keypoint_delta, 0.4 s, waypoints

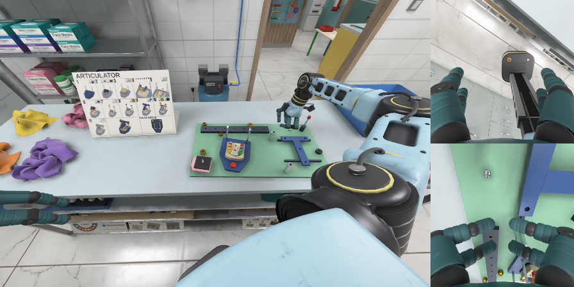R 322 505 538, -16 99 -2, 6 -1 -100, 16, tips 19 -16 109, 19 16 109, -19 16 108, -19 -16 109. L -344 299 52, 0 100 0, 84 0 55, 112, tips 19 66 131, 19 -66 131, -19 -66 131, -19 66 131. Base. Head -33 50. Camera 574, 0 76 64, 100 0 0

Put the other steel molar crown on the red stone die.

R550520518522495538465495548t500500500i500500500m500500500r500500500 L500500500 B500500500
